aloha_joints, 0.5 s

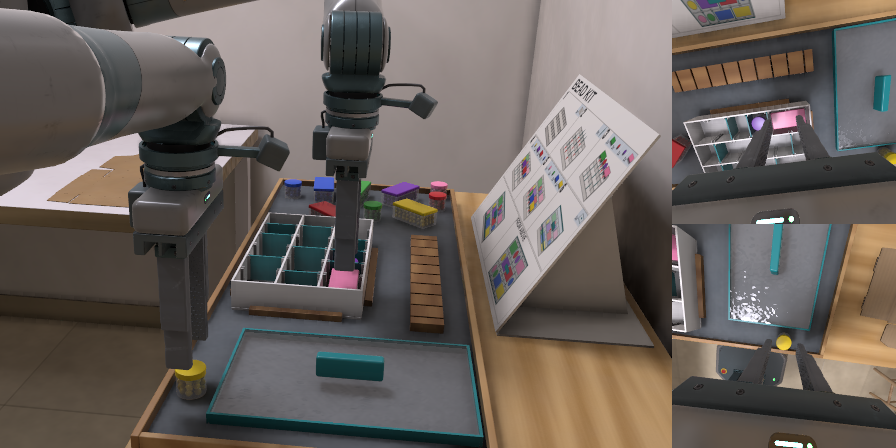R joints 99 45 -101 136 -89 82 -93, 431 -185 857, 0 0 -100, 5 -100 0, 45. L joints 106 22 -109 107 -80 73 -96, 556 56 865, 0 0 -100, 5 -100 0, 45. Torso joints 603. Camera 658 -803 1228, -13 93 -35, 99 15 4
[1.842, 0.385, -1.911, 1.861, -1.396, 1.277, -1.683, 0.35, 1.721, 0.783, -1.758, 2.365, -1.559, 1.435, -1.616, 0.36, 0.603]

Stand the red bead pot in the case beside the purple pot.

[1.867, 0.641, -1.960, 1.832, -1.395, 1.311, -1.969, 0.35, 1.721, 0.784, -1.758, 2.365, -1.559, 1.435, -1.617, 0.36, 0.603]
